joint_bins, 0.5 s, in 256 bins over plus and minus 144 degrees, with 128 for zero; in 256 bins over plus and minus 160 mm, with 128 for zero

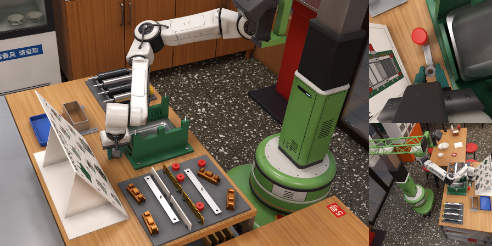R joints 36 77 -113 96 69 -83 164, 852 -7 838, -3 -25 -97, -99 14 0, 26. Torso joints 475. Base. Camera 1268 1172 1953, -40 -68 -61, -88 47 6

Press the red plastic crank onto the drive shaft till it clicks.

128 129 128 129 129 128 128 0 129 128 128 128
